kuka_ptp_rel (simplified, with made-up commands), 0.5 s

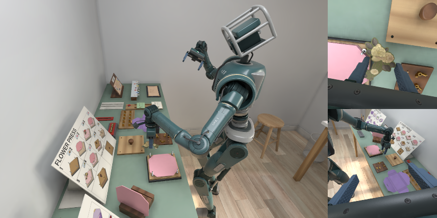R joints 44 49 -4 129 -65 85 -40, 338 -141 432, 11 87 -47, 92 9 39, 110. L joints 27 52 -28 102 -122 101 49, 429 352 88, 0 1 -100, 38 -92 -1, 56. Torso joints 446. Base. Camera 137 1043 754, 27 -82 -51, -94 -34 5

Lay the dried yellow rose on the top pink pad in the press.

R: PTP_REL {A1 0.04, A2 -0.06, A3 -0.12, A4 -0.14, A5 -0.07, A6 0.02, A7 -0.08}
L: PTP_REL {A1 0.10, A2 -0.10, A3 -0.07, A4 -0.19, A5 -0.05, A6 0.01, A7 -0.08}
L: GRIP(55.4)
SET_base({forward -31.4, left 14.1, turn_left 3.31})
